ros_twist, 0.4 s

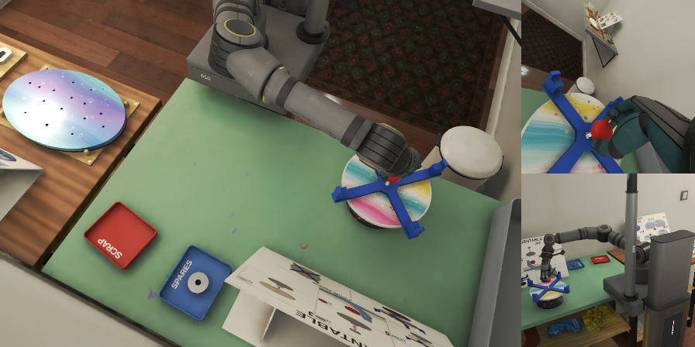R 284 473 144, 0 0 -100, -75 67 0, 28, tips 13 20 104, 18 61 105, 3 59 104. Base. Camera 759 361 851, -44 -18 -88, -42 91 3

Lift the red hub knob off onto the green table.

twist: {linear: {x: 0.168, y: -0.146, z: 0.040}, angular: {x: 0.00, y: -0.01, z: -0.66}}
gripper: {position: 0.013}
thumb: {thumb_x: 0.000, thumb_y: 0.000, thumb_z: 0.000}
index: {index_x: 0.000, index_y: 0.000, index_z: 0.000}
middle: {middle_x: 0.000, middle_y: 0.000, middle_z: 0.000}
cmd_vel: {linear: {x: 0.000, y: 0.000}, angular: {z: 0.000}}
